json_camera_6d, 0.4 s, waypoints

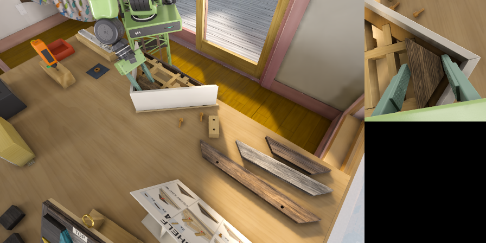R -151 -149 832, 47 76 45, -66 64 -40, 59. Base. Camera 703, -5 -56 -83
{"arm": {"position": [-0.151, -0.149, 0.832], "rotation": [0.588, 0.108, -0.802, -0.658, 0.641, -0.395], "gripper": 0.059}, "base": [0.000, 0.000, 0.000]}

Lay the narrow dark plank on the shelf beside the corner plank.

{"arm": {"position": [-0.151, -0.150, 0.831], "rotation": [0.604, 0.092, -0.792, -0.659, 0.616, -0.431], "gripper": 0.059}, "base": [0.000, 0.000, 0.000]}
